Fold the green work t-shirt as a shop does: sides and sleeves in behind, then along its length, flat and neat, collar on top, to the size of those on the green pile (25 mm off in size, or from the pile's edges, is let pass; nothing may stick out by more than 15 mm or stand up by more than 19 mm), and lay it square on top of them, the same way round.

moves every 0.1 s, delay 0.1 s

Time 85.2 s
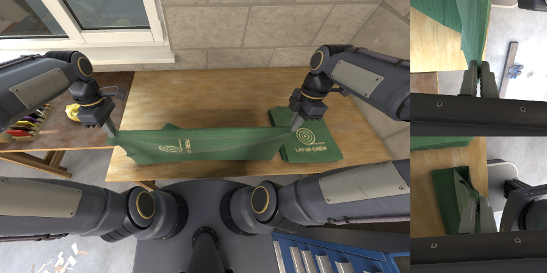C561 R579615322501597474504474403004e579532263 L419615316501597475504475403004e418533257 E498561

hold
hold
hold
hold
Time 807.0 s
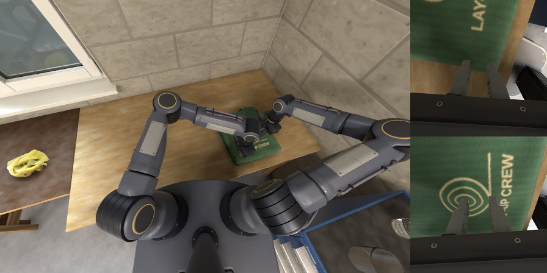C561 R574678351488599495537499407027e620587295 L544679325504600502537500407022e467603336 E498561

R495514499 L499512498
R497512499 L499511499
R499510499 L499510499
R500509499 L499509499e501508500
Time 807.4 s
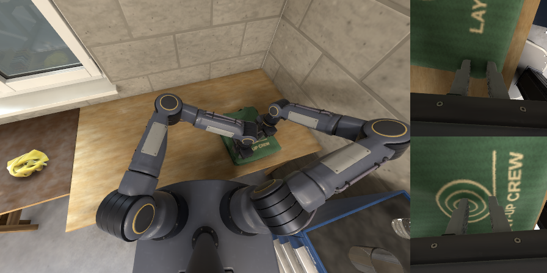C561 R572684351487599494537500407027e620591297 L544684325504600502537500407022e467606336 E498561

R499509499 L499509499e501508500
R499507499 L499508499e501507500
R500505499 L499506500e501504500
R500505499e501503501 L499506499e500505500
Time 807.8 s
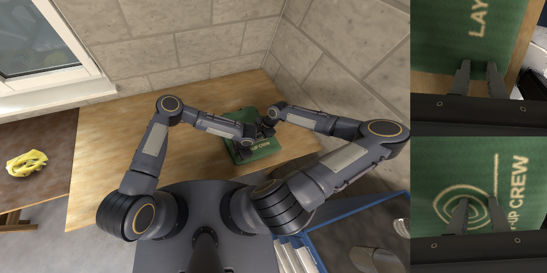C561 R572687351487599495537500407027e620593298 L544688325504600502537501407022e467608336 E498561

R499505499e502506501 L499505499
R499504500e501506502 L499505499
R500503500 L499505499
R499503499 L499504499
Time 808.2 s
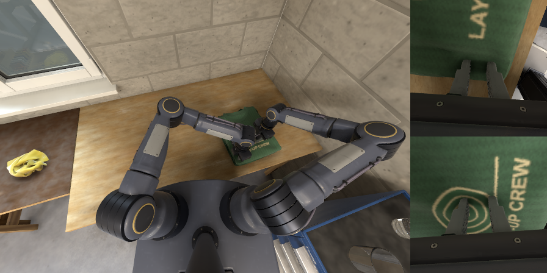C561 R572691351487599494537500407027e621596299 L544691325504600502537500407022e468610336 E498561

R499502499 L499503499
hold
hold
hold
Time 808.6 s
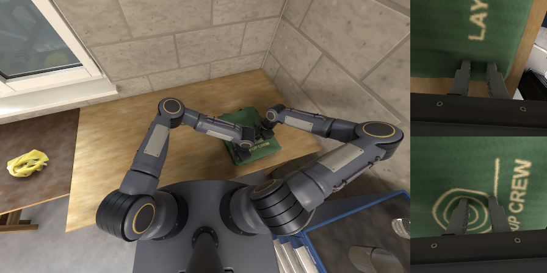C561 R572692351487599495537500407027e621596299 L544692325504600502537500407022e468611336 E498561

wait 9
R499498499 L499498499
R499495499 L499495499
R499492499 L499492499
R499490499 L500491499
R500489500 L500489499
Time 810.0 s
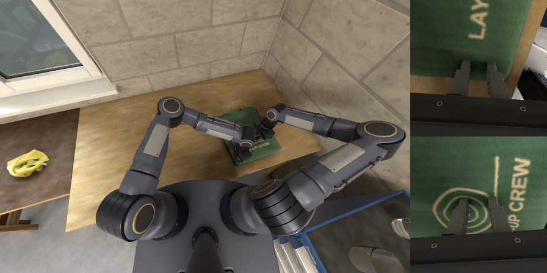C561 R572690351487599495537500407027e621595299 L544691325504600502537500407022e468610336 E498561

R500487500 L499487499
R500486499 L499486499e498495500
R501484499 L499486499e499496500
R503483500 L500486498e499495500
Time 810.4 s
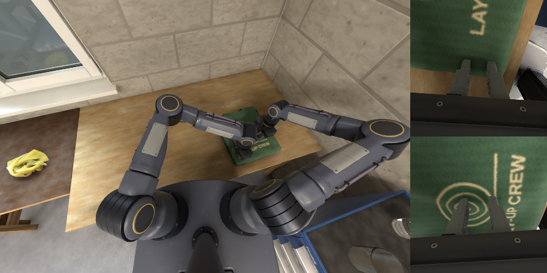C561 R572685351487599495537500407027e620591297 L544686325504600502537501407022e467607336 E498561

R506482501501500499500 L500486497
R510482502501500498500 L500487495
R515481503501500497500 L501487495
R517482503501500497500e501492492 L501488494500500501500
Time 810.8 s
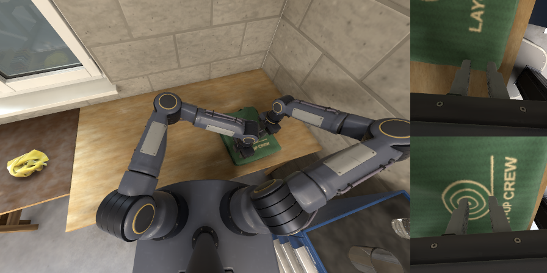C561 R575677352489599496537500407027e620586295 L544680324504600502537501407022e467604336 E498561

R517483503501500496500 L501488494
R516485503501500496500 L501489494
R513487502501500497500 L500492494
R507492501 L500495496
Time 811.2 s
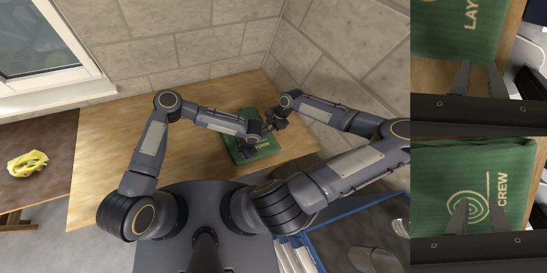C561 R583670354494600497537499407027e620581291 L545675322503600502537501407022e468601335 E498561

hold
hold
R499499499
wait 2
R499499503 L498499504500500500527
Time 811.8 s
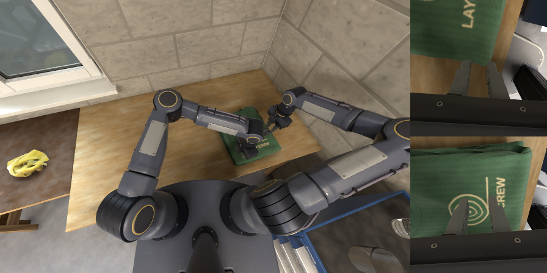C561 R585668354495600497537499407027e620580290 L545674321503600502537501407022e468600335 E498561

R500499508501500499500 L496499509
R500499512 L495500512e494505502
R499499514501500499500 L494500513
R499499516 L494499515
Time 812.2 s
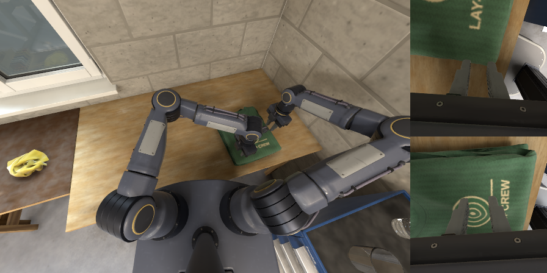C561 R585668358496600498537500407027e619581293 L544674325503600502537501407028e467600336 E498561

R500499517501500498500 L494498517500500500500
R501499516 L494499516
R500499516501500498500 L493500516
R500499516e496509513 L494500516
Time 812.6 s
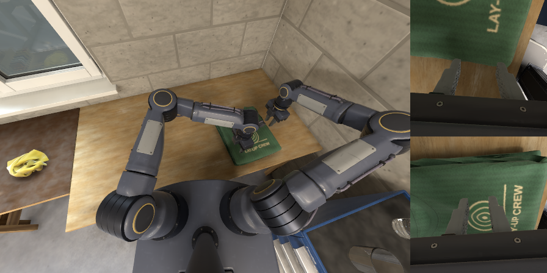C561 R586668365498600499537500407027e617583298 L542673332503600502537501407049e464601336 E498561

R500499515e497510511 L494499514e495505501
R500499512501500499500 L495499512
R500499509 L496499509
R500499505 L497499505
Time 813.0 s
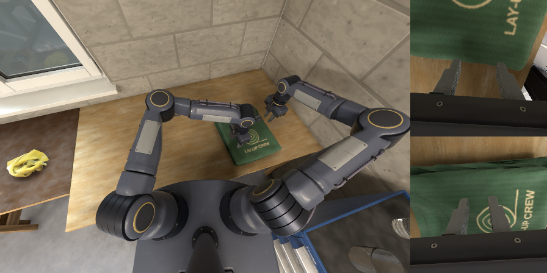C561 R586668372499600499537500407027e615586303 L540674338503600502537500407049e461602337 E498561

R499499501
R499499499
hold
R500499498500500499512 L500499499500500500511
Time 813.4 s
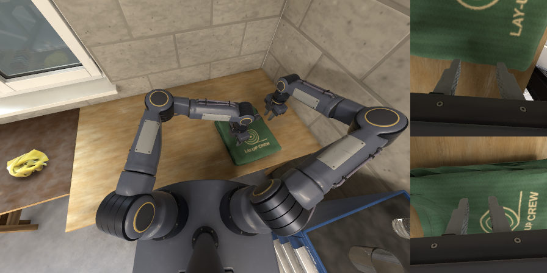C561 R586668373500600500537500407027e615586304 L539674340503600502537501407049e460602337 E498561

R502502495 L503501499
R503505491 L506503499
R505507489 L507505499
R505507488 L507505499
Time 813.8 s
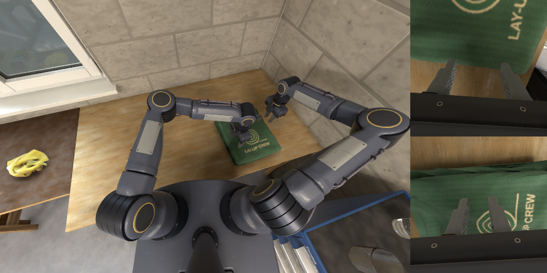C561 R587670371500600500537500407027e615586303 L541674340503600502537500407060e462602337 E498561

R505507488 L508505499
R505508488 L508506500500500501500
R506510488 L508507500
R505510489 L508506499
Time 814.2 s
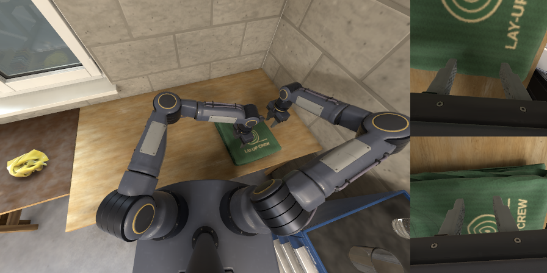C561 R590673367500600500537500407039e618586299 L545677340502600501537501407060e467604336 E498561

R504510490 L506507499
R503510491e506508495 L504508499500500500500
R503510493 L503507499e507508499
R502510494 L503507499500500501500e505510499
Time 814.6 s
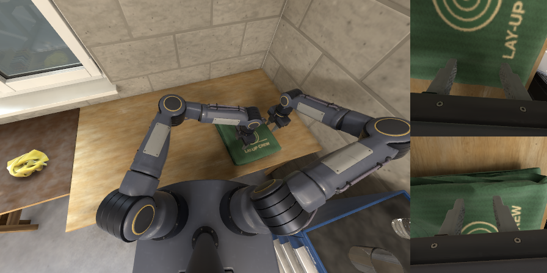C561 R592679363500600500537500407039e620588297 L548681340501600501537500407060e470606335 E498561

R501510495 L502508499e506508498
R501510496 L501508499
R501510496 L501508499500500501500
R501508497 L501506499
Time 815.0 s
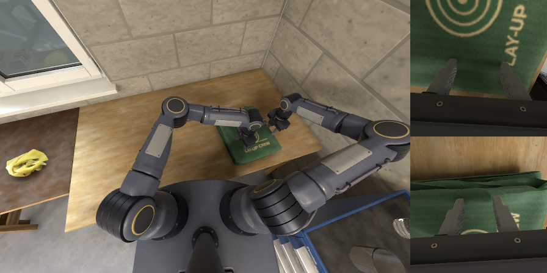C561 R593683361500600500537500407039e621590296 L549684340500600501537501407060e472608335 E498561

R500509497 L500508498
R499509498 L499507499
R499507499 L499506500
R499506499 L499506500
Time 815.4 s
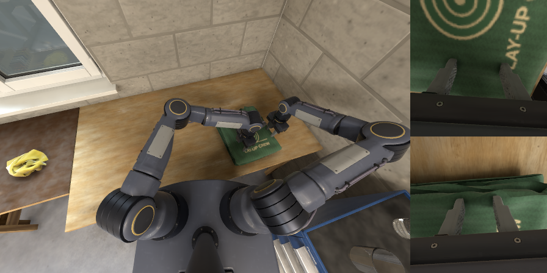C561 R593688360500600500537500407039e621592296 L549688340499600501537501407060e474610334 E498561

R499506499 L499506499
R499506499 L499505499
R499505499 L499505499
R499503499 L499504499
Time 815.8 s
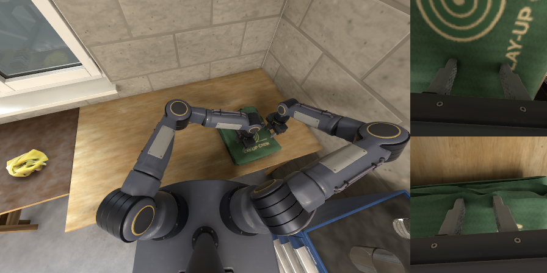C561 R593691360500600500537500407039e621594297 L550690340500600501537501407060e474611334 E498561

R500502499
L499501499
hold
R499499500
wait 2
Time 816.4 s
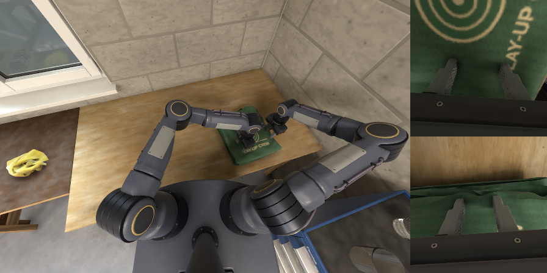C561 R594691360500600500537500407039e621595297 L550691340500600501537501407060e474612334 E498561

R499497499 L499498499
R499494499 L499495499
R499491499 L499493499
R499489499 L499491498
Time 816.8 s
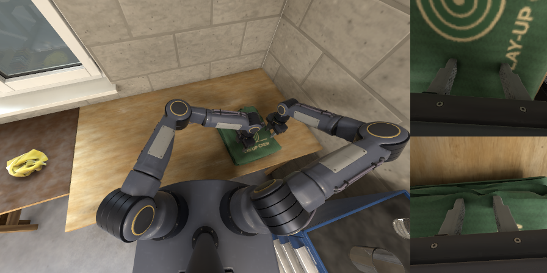C561 R594690360500600500537500407039e621594297 L549690340500600501537501407060e474611334 E498561

R499488499 L499489498
R499486499 L499486499e499498501
R499485499e501494497 L499485500e498496501
R500485499 L499485499
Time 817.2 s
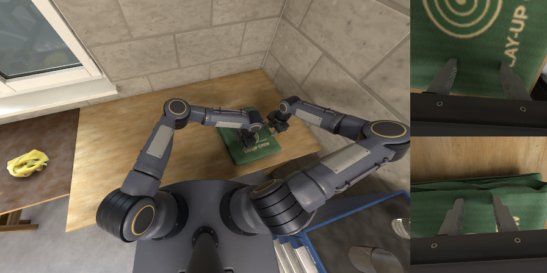C561 R593686360500600500537500407039e621592296 L549686340500600501537501407060e473611334 E498561

R500491499 L499491499
hold
hold
R499499499
R499497499500500500540 L499498499500500500540
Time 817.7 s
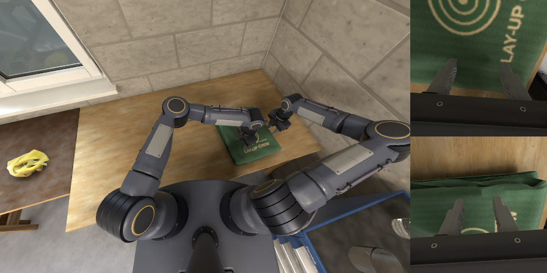C561 R594682360500600500537500407039e621590295 L549683340500600501537501407060e473608334 E498561

R499490500500500500540 L497491499500500500540
R498482501500500500540 L495482500500500500540
R497478502500500500540 L492477501500500500540
R497475504500500500540 L490475502500500500540
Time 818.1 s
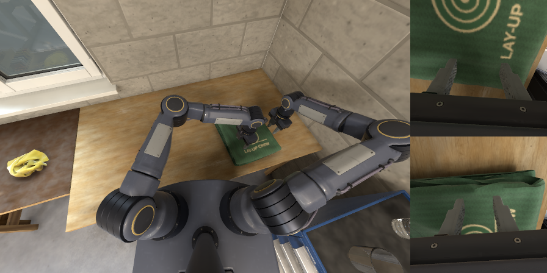C561 R593679361500600500537500407044e620587295 L548679340499600501537501407060e472605335 E498561

R496475505500500500540 L489475504500500500538e489491502
R496474506500500500537 L488475504
R496475506e497494501 L489475505
R496476506 L490476505
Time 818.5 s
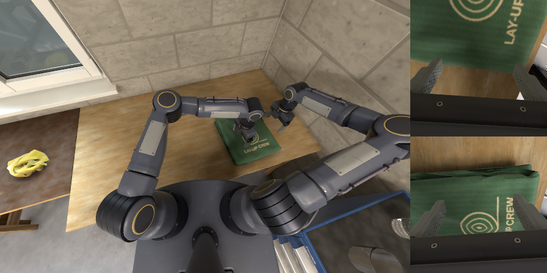C561 R592668363500600500537500407102e618582295 L544669342499600501537501407100e467600335 E498561

R496478505 L491478505
R496480505 L492480504
R497481504 L493481505
R497482504 L493482505
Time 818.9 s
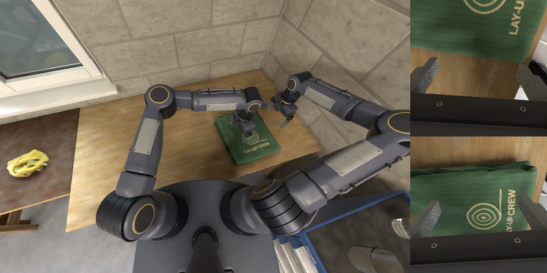C561 R591660366500600499537499407110e617578295 L541660345499600501537501407110e463595335 E498561

R497483504 L493483505
R497484505 L494485504e497498500
R497487504 L495487504
R497489503 L496489503
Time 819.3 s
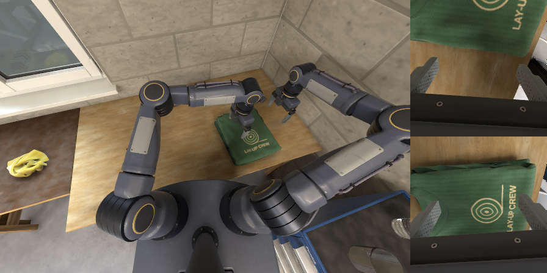C561 R590651368500600499537499407110e615576296 L538652347499600501537501407110e461591335 E498561

R498493501 L497493501
hold
R499499499
hold
R499499498
R501498494 L501499495
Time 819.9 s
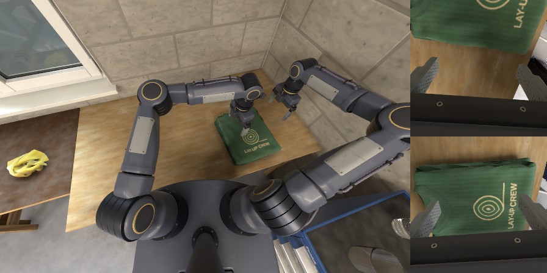C561 R589649369500600499537499407110e614575296 L537649348499600501537501407110e460590335 E498561

R503498490 L502498490
R504498486 L503497486
R505498484e506498487 L504497484
R505497483 L505498482
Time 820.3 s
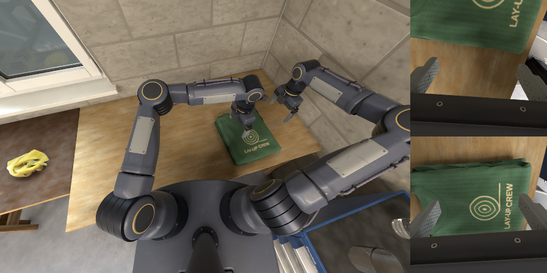C561 R591648366500600499537499407110e615573293 L538648345499600501537501407110e461589334 E498561

R506497482 L505498481
R506497481 L504497481
R506497481 L504497480e505500499
R507497481 L505497479
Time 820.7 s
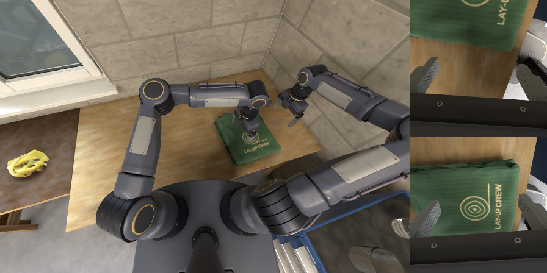C561 R593648359500600500537500407110e617570286 L540648338499600501537501407110e463588334 E498561

R507497481 L505498480
R506497482 L505498482
R505497484 L504498484
R504498486 L503498486
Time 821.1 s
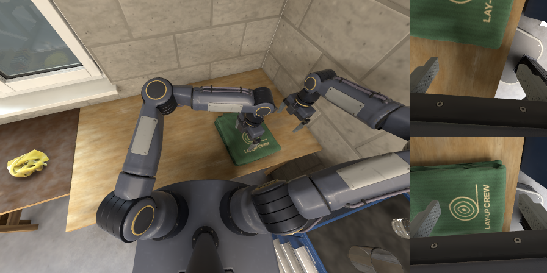C561 R597647351500600500537500407110e617566278 L543647329499600501537501407110e465587333 E498561

R503498489 L502498489
R501498493 L501499493
hold
hold
